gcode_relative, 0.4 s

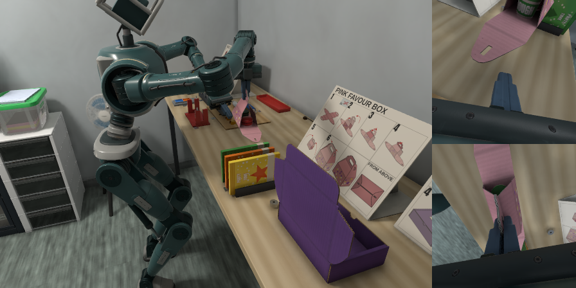R 455 -108 231, 0 -1 -100, 100 3 0, 3. L 414 58 89, 36 -79 -50, -91 -41 -1, 0. Base. Camera 249 -1180 588, 7 89 -46, 99 -10 -4

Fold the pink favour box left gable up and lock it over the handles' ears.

T1 G91 G1 X-0.2 Y0.0 Z-8.0 A0.0 B0.0 C0.0 S4.2
T2 G91 G1 X29.7 Y-10.9 Z0.7 A0.0 B0.0 C0.2 S0.0
